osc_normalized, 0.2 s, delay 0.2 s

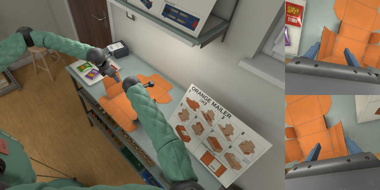R 752 -140 143, 34 3 -94, -4 -100 -5, 80. L 753 127 143, 34 -3 -94, 3 -100 5, 80. Base. Camera 334 -595 948, 43 47 -77, 74 -68 0

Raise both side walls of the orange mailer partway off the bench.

[-0.013, -0.191, -0.188, -0.004, 0.060, 0.042, -0.46, -0.010, 0.200, -0.185, 0.000, 0.058, -0.041, -0.45, 0.000, 0.000, 0.000]
